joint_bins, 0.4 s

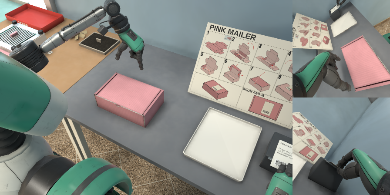R joints 43 98 -81 103 -77 -62 165, 497 -532 84, 89 -16 -43, 43 -1 90, 0, tips 15 38 124, 24 51 125, 7 50 125, -9 41 57, -21 39 53. L joints 94 24 -63 64 88 -92 -40, 606 100 171, -6 24 -97, -19 95 25, 62, tips 15 6 124, 15 -99 126, 7 -43 74, -10 -40 66, -21 -39 60. Torso joints 195. Base. Camera -6 -403 783, 57 40 -72, 54 -84 -5

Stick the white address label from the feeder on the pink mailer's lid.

131 140 134 139 132 136 127 0 128 128 128 128 128 128 128 128 128 127 129 127 128 129 128 128 128 128 129 128 128 128 165 128 128 128 128 128 128 128 128 128 128 128 128 128 128 128 128 128 128 128
